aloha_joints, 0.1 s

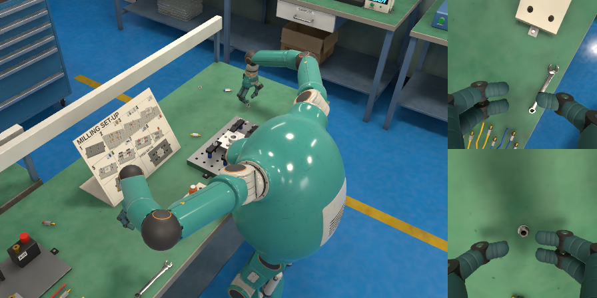R joints 62 79 -72 65 100 -70 -80, 466 -561 38, 2 0 -100, 22 97 1, 30, tips 0 -24 129, 12 23 131, -12 23 130. L joints 78 113 -80 132 -80 73 -126, 278 401 158, 0 0 -100, -95 -30 0, 30, tips 0 24 130, 12 -23 131, -12 -23 131. Torso joints 489. Base. Camera -456 1009 1311, 42 -62 -66, -82 -57 1
[1.360, 1.966, -1.396, 2.310, -1.400, 1.268, -2.206, 0.24, 0.000, 0.024, 0.130, 0.012, -0.023, 0.131, -0.012, -0.023, 0.131, 1.078, 1.383, -1.265, 1.129, 1.738, -1.223, -1.388, 0.24, 0.000, -0.024, 0.129, 0.012, 0.023, 0.131, -0.012, 0.023, 0.130, 0.489, 0.000, 0.000, 0.000]

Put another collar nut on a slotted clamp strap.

[1.360, 1.966, -1.396, 2.310, -1.400, 1.268, -2.206, 0.24, 0.000, 0.024, 0.130, 0.012, -0.024, 0.131, -0.012, -0.023, 0.131, 1.068, 1.362, -1.269, 1.111, 1.733, -1.217, -1.245, 0.23, 0.000, -0.024, 0.129, 0.012, 0.022, 0.131, -0.012, 0.023, 0.131, 0.489, 0.000, 0.000, 0.000]
